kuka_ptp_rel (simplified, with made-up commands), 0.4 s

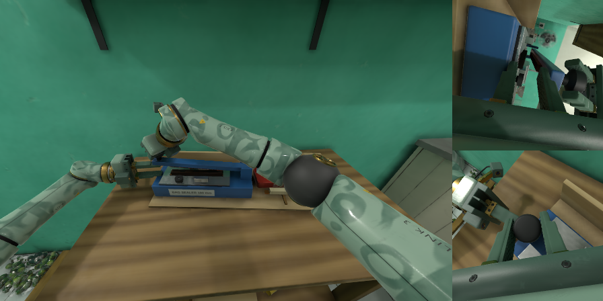R joints 96 -13 -71 61 -137 73 -1, 590 231 154, 38 58 -72, 81 -58 -4, 33. L joints 52 51 -36 76 -60 79 -18, 585 244 90, 23 -97 -9, 2 -8 100, 28. Torso joints 242. Base. Head 1 34. Camera 196 2 434, 83 2 -56, 2 -100 0

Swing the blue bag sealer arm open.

R: PTP_REL {A1 -0.59, A2 5.44, A3 5.23, A4 8.09, A5 1.23, A6 -2.12, A7 3.58}
R: GRIP(0.1)
L: PTP_REL {A1 -0.46, A2 1.48, A3 0.61, A4 0.33, A5 0.52, A6 0.89, A7 -0.39}
L: GRIP(29.0)
